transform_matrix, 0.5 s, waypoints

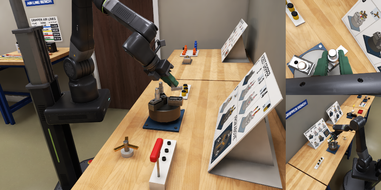R 520 -239 170, 59 26 -76, 64 -72 25, 20. Base. Camera 459 -1055 495, -7 91 -41, 100 4 -8
matrix: 0.487 0.642 0.591 0.520 0.640 -0.723 0.258 -0.239 0.594 0.253 -0.764 0.170; gripper: 0.020
base: 0.000 0.000 0.000

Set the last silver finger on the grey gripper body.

matrix: 0.590 0.547 0.594 0.516 0.466 -0.831 0.302 -0.247 0.659 0.099 -0.745 0.149; gripper: 0.000
